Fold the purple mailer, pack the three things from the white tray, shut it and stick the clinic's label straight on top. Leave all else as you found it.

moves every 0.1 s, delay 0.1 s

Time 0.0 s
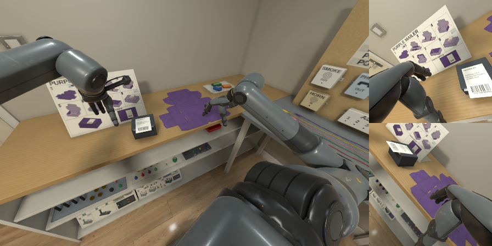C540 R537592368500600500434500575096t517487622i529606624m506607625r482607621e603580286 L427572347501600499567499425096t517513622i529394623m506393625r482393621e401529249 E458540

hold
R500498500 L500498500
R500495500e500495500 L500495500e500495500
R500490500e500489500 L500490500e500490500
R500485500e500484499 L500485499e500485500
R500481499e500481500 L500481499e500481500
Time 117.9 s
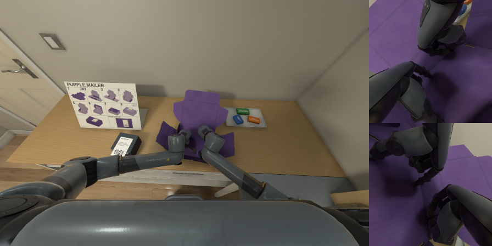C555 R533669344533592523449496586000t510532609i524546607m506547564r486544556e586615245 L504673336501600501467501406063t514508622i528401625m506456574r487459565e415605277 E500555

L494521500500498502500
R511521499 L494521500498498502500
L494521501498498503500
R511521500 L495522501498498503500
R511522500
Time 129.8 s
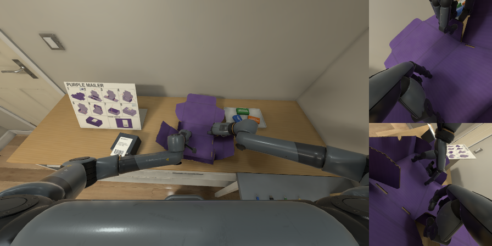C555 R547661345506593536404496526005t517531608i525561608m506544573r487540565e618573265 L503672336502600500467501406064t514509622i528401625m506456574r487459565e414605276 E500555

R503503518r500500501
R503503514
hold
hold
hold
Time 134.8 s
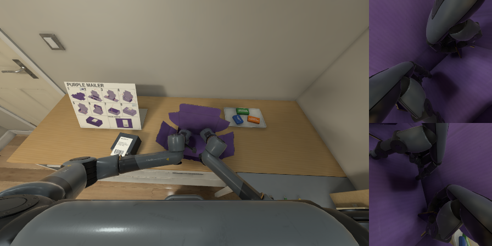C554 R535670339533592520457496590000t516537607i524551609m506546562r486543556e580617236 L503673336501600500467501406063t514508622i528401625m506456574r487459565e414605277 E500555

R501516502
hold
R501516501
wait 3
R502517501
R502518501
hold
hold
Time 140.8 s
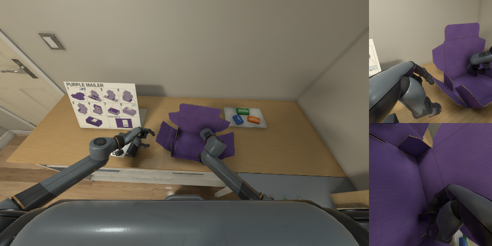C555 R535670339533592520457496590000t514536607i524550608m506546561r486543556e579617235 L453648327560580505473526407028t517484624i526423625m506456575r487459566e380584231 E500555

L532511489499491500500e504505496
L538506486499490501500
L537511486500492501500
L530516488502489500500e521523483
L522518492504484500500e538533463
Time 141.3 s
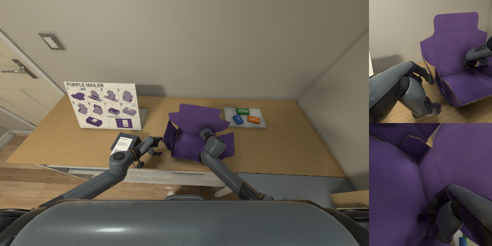C555 R535670339533592520457496590000t514536607i524550608m506546561r486543556e579617235 L470656319559580514487526404028t517484624i526423625m506456575r487459566e385592228 E500555

L516519494505481500500e557537449
L514518495505481500500e569531448
L515522494502480501500e562521462
L516515498501479501500i500502500
L514505501500482501500i500502500
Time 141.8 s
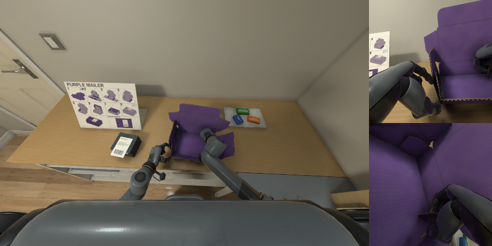C555 R535670339533592520457495590000t514536607i524550608m506546561r486543556e579617235 L477663316549577540522534409029t517484624i526422625m506456575r487459566e413607205 E500555

R503519499 L513494507499486500500i500503500
L511488513502490502500
L510485516509492506500
L510487516512498507500
L509492513509509505500i500499500
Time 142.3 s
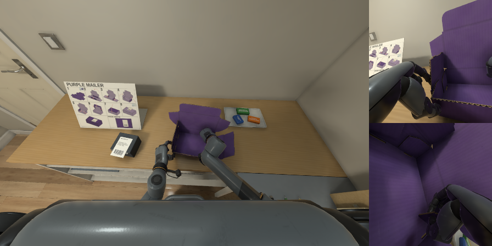C555 R535670339533592520457496590000t514536607i524550608m506546561r486543556e579617235 L482658320534575557540543419029t516486624i526424625m506456575r487459566e429611201 E500555

L506497510504517503500
L505499508500521502500t502498500i500499500
L506501508497522502500t502497500
L507503507494520503500e484499514
L509502507493518503500t501495499e478498523
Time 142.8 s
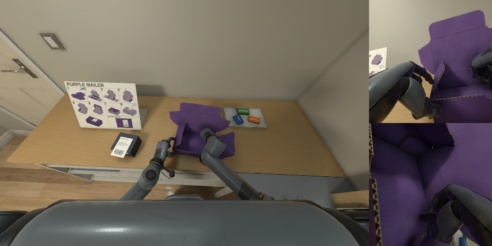C555 R536670339533592520458496590000t514536607i524550608m506546561r486543556e580617235 L485657323546575548512548413032t517487624i526421625m506456575r487459566e416611211 E500555

L511501508491518504500e450488553
L510504508488517507500t501494499e437475576
L505509507486515509500i500505500e448468579
L503508506487513509500t502495500e465468569
L502507505491508507500e481477546
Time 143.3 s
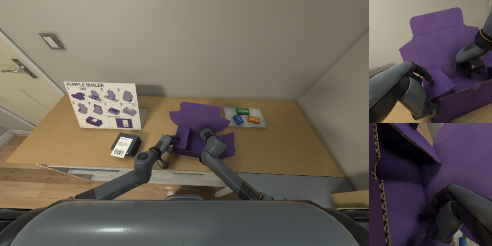C555 R536670339533592520457496590000t514536607i524550608m506546561r486543556e580617235 L488657324549585520482532407030t517485623i526421625m506456575r487459566e395603237 E500555

Li500505500
Lt500495500
hold
R503518499 Li500506500
R502511498
R501502497 Lt499496500
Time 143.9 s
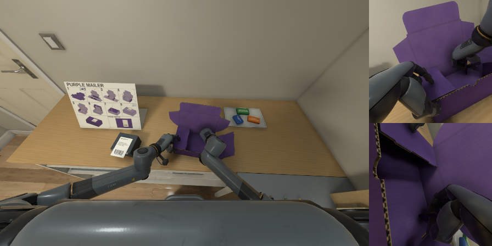C555 R535670339533592520457496590000t514536607i524549608m506546561r486543556e580617236 L488657324546588514477527406029t518484623i526421625m506456575r487459566e389597248 E500555

R500500498 L500506503i499506499
hold
R499501500
hold
hold
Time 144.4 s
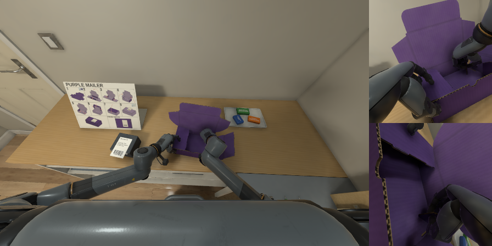C555 R535669337533593518458497590000t514537607i524550609m506545562r486543556e580617234 L488658324546588513477526406029t517485624i526423625m506456575r487459566e389597247 E500555

L499504503494505499500t500495500
L500503505489509498500
L500500507484507502500t500495500
L500497506480504507500
L499495506480504510500t501494500i500502500
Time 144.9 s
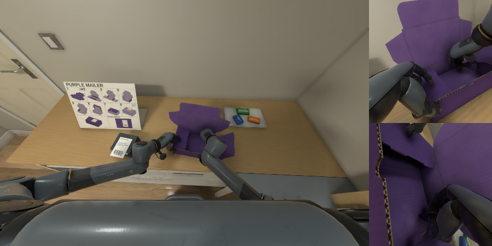C555 R535669337533593518457497590000t514537607i524550609m506545563r486543556e580617234 L489658324547588497469514406028t516485624i526425625m506456575r487459566e386589260 E500555

L498495506481507512500
L497495506485513513500i500500501
R500502500 L496496506490517513500t501498499i500499500
L497497507494520512500t500501499i500499500
L498498507498521510500t500504500i500498500e526459535
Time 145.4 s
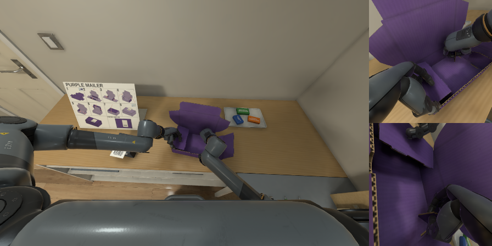C555 R535669337533593518457497590000t514537607i524550609m506545563r486543556e579617233 L488655325524591466453480414022t517480624i526426625m506456575r487459566e391564289 E500555

L498498506502522507500t500505500
L498499506504522505500
L499500506505522503500t500502500i500497500
L499500505506522502500
L499501505507522500500i500496500
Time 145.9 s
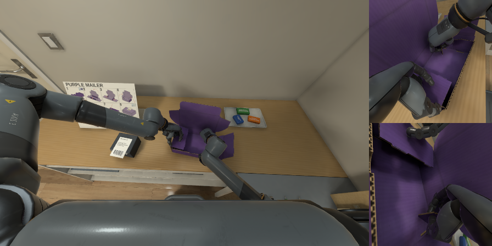C555 R535669337533593518457497590000t514537607i524550609m506545563r486543556e580617234 L486654328499594465425476438027t517484623i526425625m506456575r487459566e403547303 E500555

L499502504508521497500
L498503503508520493500i500497501
L498503503509519490500i500497501e502498501
L498504505509518490500e485515492
L498505504509518490500i500499500e477533485
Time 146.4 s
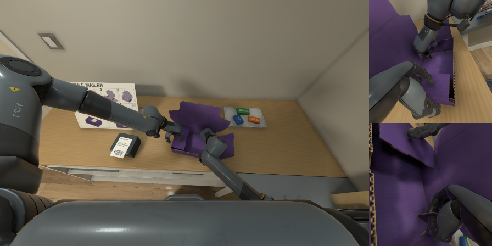C555 R535669337533593518457497590000t514537607i524550609m506545563r486543556e579617233 L485655330497598482405491469029t517485623i526422625m506456575r487459566e408542306 E500555

L498505504508518489500
L498505505508519489500
L501506506507519489500i500501500
L504508506506518490500
L509509505504512498500
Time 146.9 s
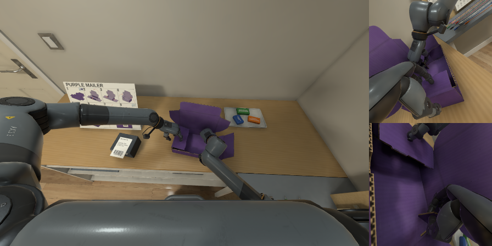C555 R535669337533593518457497590000t514537607i524550609m506545563r486543556e580617233 L486657333514599495401515503030t517485623i526421625m506456575r487459566e398562296 E500555

L512510503503506508500i500501500
L509507501502502508500i500501500
L503503500501500504500
Li500501500
hold
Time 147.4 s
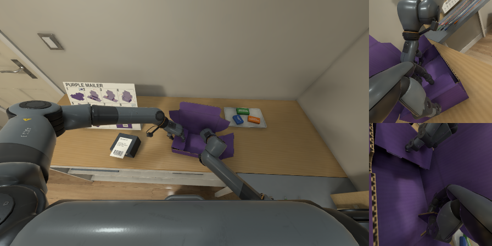C555 R535669337532593518457497590000t514537607i524550609m506545563r486543556e579617233 L490661335510599498402510515029t517485623i526423625m506456575r487459566e402565299 E500555

Lt500498500
L501503502501502504500t500495500
L502504504502503509500
L502504505502502511500t500496500e517485515
L500504504502501510500t500496499i500506499e515484513
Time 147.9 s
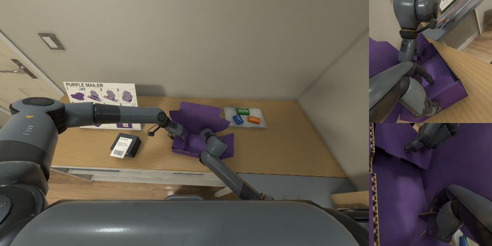C555 R535669337533593518457497590000t514537607i524550609m506545563r486543556e580617234 L490661335504600499402504517026t517482624i526422625m506456575r487459566e405563302 E500555

L499504502502500510500t500495499i499508499m500500499r500500499
L498504501502500509500i499508499m500500498r500500498
L498503501501500508500t500495500
L497503502501500507500i500506499m500500498r500500498
L497503501501500505500t500496500i500507499
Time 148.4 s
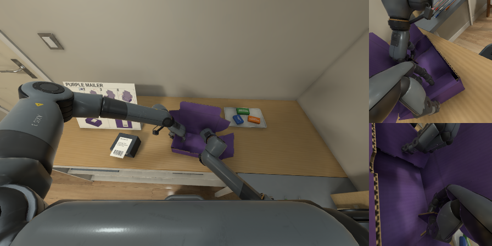C555 R535669337533593518457497590000t514537607i524550609m506545563r486543556e580617233 L489663336487599502403486518021t517479623i526426625m506456573r487459565e412556307 E500555

L497502501t500496499
L497502501i500507499
L497502501
L497501501t500498500i499507499
Rt504513494i499487490
